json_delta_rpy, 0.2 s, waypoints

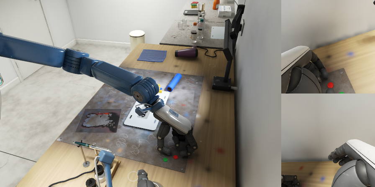R 574 -542 165, 54 59 -61, 69 -72 -9, 136, tips 21 -15 175, 30 148 177, 6 149 178, -18 150 173, -40 147 146. L 710 -370 11, -19 -28 -94, -77 63 -4, 18, tips 24 -39 155, 24 -94 157, 9 -62 105, -14 -57 94, -30 -55 85. Camera 391 -801 687, 33 74 -58, 90 -44 -6

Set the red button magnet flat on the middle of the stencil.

{"right": {"position": {"x": 0.0, "y": -0.1, "z": 0.5}, "rotation": {"roll": 0.0, "pitch": -0.1, "yaw": 0.0}}, "left": {"position": {"x": 1.2, "y": -1.0, "z": -6.6}, "rotation": {"roll": 0.1, "pitch": 0.1, "yaw": 0.0}, "grip": 0.11, "thumb": {"thumb_x": 0.0, "thumb_y": -0.5, "thumb_z": 0.0}, "index": {"index_x": 0.0, "index_y": 4.0, "index_z": 0.0}, "middle": {"middle_x": 0.0, "middle_y": -0.1, "middle_z": -0.7}, "ring": {"ring_x": -0.1, "ring_y": 0.0, "ring_z": -0.2}, "little": {"little_x": -0.2, "little_y": -0.8, "little_z": -0.7}}}
